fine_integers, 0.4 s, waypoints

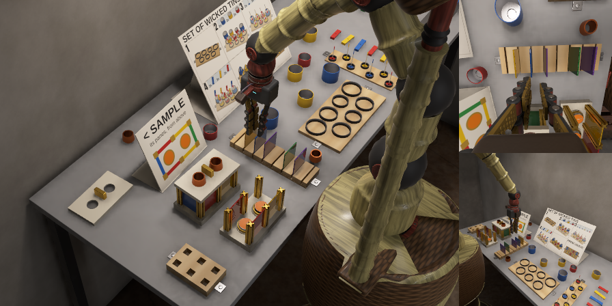R 454 -22 137, -2 1 -100, -100 -9 1, 16. Base. Camera -300 985 1398, 44 -52 -74, -75 -66 2
45380,-2241,13675,23226,-21120,-308,1600,0,0,0

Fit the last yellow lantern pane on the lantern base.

49965,-5794,10571,23209,-21102,-104,1600,-1,19,0
